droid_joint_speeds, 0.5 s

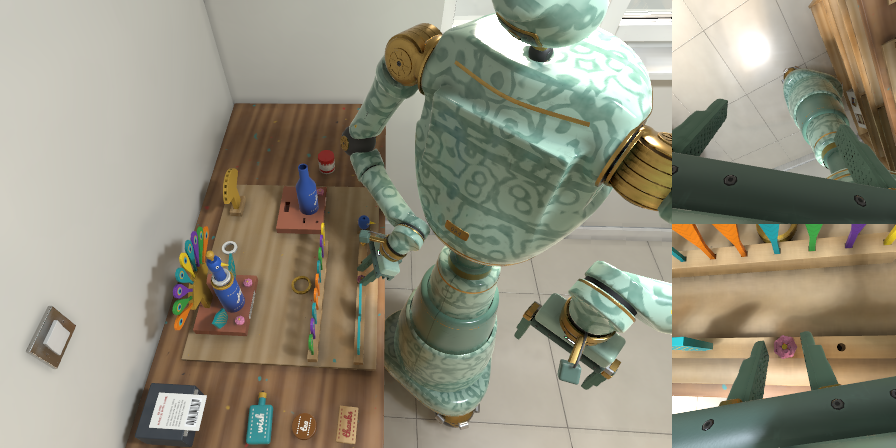R joints 8 29 -72 107 22 -116 149, 256 -173 59, 44 -34 -83, -61 -79 0, 34. L joints 112 73 -110 138 126 -103 96, 291 288 386, 0 0 -100, 0 -100 0, 110. Torso joints 562. Base. Camera 709 253 1126, -39 -45 -80, -71 70 -5

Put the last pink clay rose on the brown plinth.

[0.02, -0.01, -0.05, -0.10, -0.08, 0.11, 0.00, 0.69, 0.00, 0.00, 0.00, 0.00, 0.00, 0.00, 0.00, 0.00, 0.000, 0.000, 0.000, 0.000]
